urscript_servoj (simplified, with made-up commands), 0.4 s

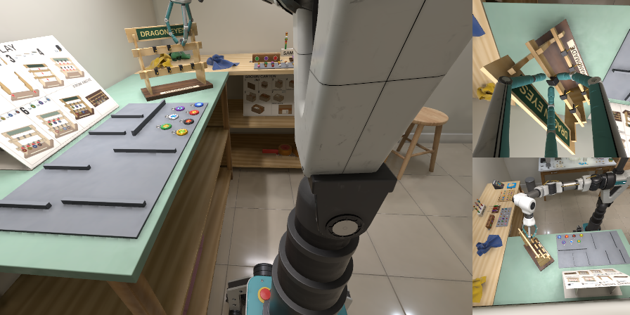R joints 84 88 -57 60 -105 94 86, 459 -784 1022, 21 -17 -96, 45 89 -6, 28, tips 0 -20 199, 18 10 199, -18 10 200. Torso joints 303. Base. Camera 118 256 1143, 10 -81 -58, -99 -9 -5
servoj([1.4588, 1.5330, -0.9878, 1.0396, -1.8293, 1.6325, 1.4927])
rq_move(215)
set_thumb([0.000, -0.020, 0.199])
set_index([0.018, 0.010, 0.199])
set_middle([-0.018, 0.010, 0.200])
set_torso([0.303])
set_base([0.000, 0.000, 0.0000])

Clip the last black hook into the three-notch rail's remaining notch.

servoj([1.4835, 1.5280, -0.9666, 1.0444, -1.8547, 1.6721, 1.4914])
set_middle([-0.017, 0.010, 0.200])
set_base([0.000, 0.000, 0.0003])
